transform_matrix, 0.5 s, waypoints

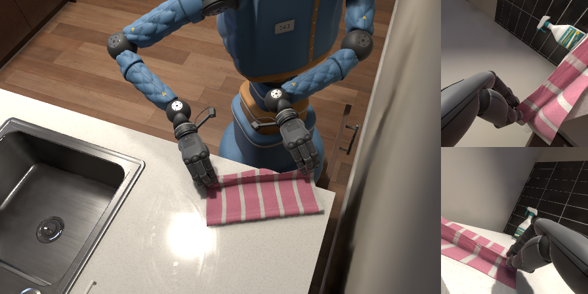R 499 -453 947, 70 10 -70, 71 -21 67, 0, tips 16 37 125, 24 49 124, 6 49 126, -13 48 121. L 576 -212 948, 78 8 -62, -62 20 -76, 0, tips 17 -36 124, 24 -50 125, 6 -48 125, -13 -47 121. Camera 990 -549 1817, -55 15 -82, 38 92 -8
right matrix: 0.080 0.707 0.703 0.499 0.971 -0.213 0.104 -0.453 0.223 0.675 -0.704 0.947; gripper: 0.000; thumb: 0.016 0.037 0.125; index: 0.024 0.049 0.124; middle: 0.006 0.049 0.126; ring: -0.013 0.048 0.121
left matrix: -0.068 -0.617 0.784 0.576 -0.976 0.204 0.075 -0.212 -0.206 -0.760 -0.616 0.948; gripper: 0.000; thumb: 0.017 -0.036 0.124; index: 0.024 -0.050 0.125; middle: 0.006 -0.048 0.125; ring: -0.013 -0.047 0.121

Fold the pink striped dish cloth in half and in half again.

right matrix: 0.078 0.706 0.703 0.491 0.972 -0.212 0.105 -0.449 0.224 0.675 -0.703 0.940; thumb: 0.018 0.053 0.119; index: 0.023 0.042 0.121; middle: 0.006 0.043 0.122; ring: -0.012 0.048 0.121
left matrix: -0.068 -0.617 0.784 0.565 -0.976 0.203 0.075 -0.209 -0.206 -0.760 -0.616 0.940; thumb: 0.018 -0.050 0.120; index: 0.023 -0.041 0.122; middle: 0.006 -0.044 0.122; ring: -0.012 -0.047 0.121
